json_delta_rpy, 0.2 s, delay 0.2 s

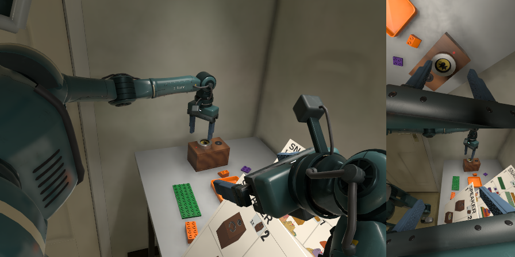R 418 -121 411, -1 85 -52, 98 12 17, 110. L 572 463 142, -1 0 -100, -59 81 0, 72. Base. Camera 198 -415 672, 32 82 -47, 94 -33 6

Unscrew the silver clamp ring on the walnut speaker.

{"left": {"position": {"x": 6.4, "y": -2.5, "z": -9.2}, "rotation": {"roll": 0.0, "pitch": 0.1, "yaw": -7.8}}}
